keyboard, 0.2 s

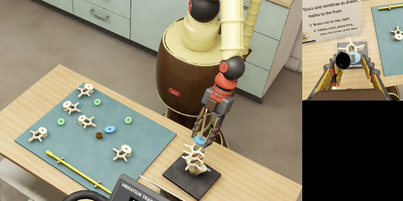R 239 1200 1003, -25 92 -29, -76 0 65, 45. Base. Camera 1417, 4 72 70, 100 -5 0

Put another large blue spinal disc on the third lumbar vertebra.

> f3 z14
